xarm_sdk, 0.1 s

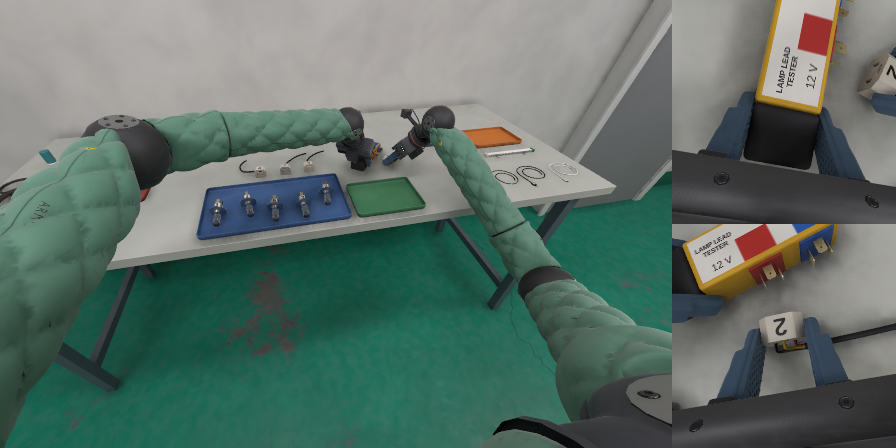R 912 -427 26, 53 34 -78, 55 -84 0, 34. L 935 -329 21, 43 -38 -82, -66 -75 0, 48. Camera 145 -27 499, 71 -19 -68, -26 -97 0
right.set_servo_cartesian([912.2, -427.1, 25.5, 179.8, -39.0, 33.4])
right.set_gripper_position(264)
left.set_servo_cartesian([934.8, -328.6, 20.9, 179.7, -35.1, -40.9])
left.set_gripper_position(369)

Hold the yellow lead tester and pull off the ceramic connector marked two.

right.set_servo_cartesian([912.2, -428.7, 26.3, 180.0, -39.1, 36.0])
right.set_gripper_position(189)
left.set_servo_cartesian([935.2, -328.8, 20.7, 179.7, -34.9, -40.8])
left.set_gripper_position(299)
